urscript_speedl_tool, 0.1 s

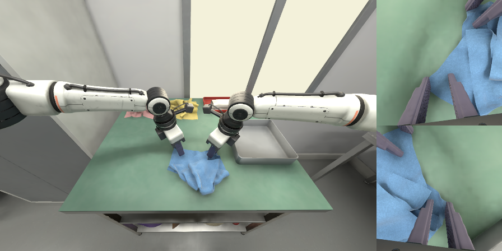R 102 439 309, -14 98 14, 70 0 72, 23. L -40 439 325, 17 98 10, 50 0 -87, 34. Base. Head 0 43. Camera 454, 0 68 73, 100 0 0

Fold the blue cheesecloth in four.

speedl(in_tool([0.000, 0.000, 0.000, 0.00, 0.00, 0.00]), a=5) # right
rq_move(203) # right
speedl(in_tool([0.000, 0.000, 0.000, 0.00, 0.03, 0.00]), a=5) # left
rq_move(207) # left
set_base([0.000, 0.000, 0.00])
set_head([0.00, 0.00])
